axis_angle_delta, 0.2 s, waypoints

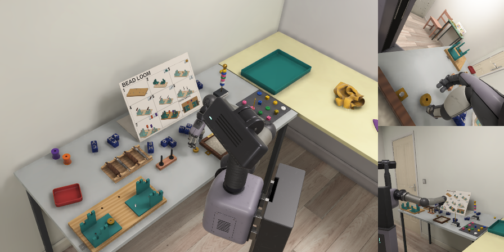R 309 -447 855, 0 1 -100, 28 96 1, 40, tips 12 13 105, 20 66 105, 5 66 105, -8 34 55. Base. Camera -48 847 2210, 22 -70 -68, -93 -35 7

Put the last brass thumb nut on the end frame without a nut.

position: 0.0 -0.1 -0.8; rotation: -0.31 0.19 0.93 1.7; gripper: 4.0; thumb: 0.0 0.0 0.0; index: 0.0 0.0 0.0; middle: 0.0 0.0 0.0; ring: 0.0 0.0 0.0
base: 0.0 0.0 0.0
